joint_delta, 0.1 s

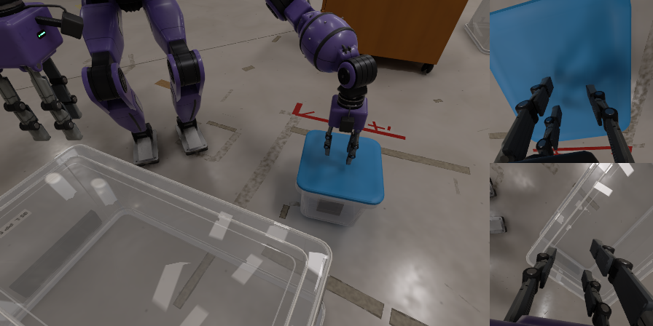R joints 82 69 -41 133 -108 100 6, 506 -140 516, 0 0 -100, 95 -32 0, 49. L joints 32 43 13 86 38 -78 -40, 485 486 222, 3 4 -100, -59 -81 -5, 50. Torso joints 71. Camera 965 32 782, -67 22 -71, 33 94 -2

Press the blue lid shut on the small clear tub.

L533509497430528507461500
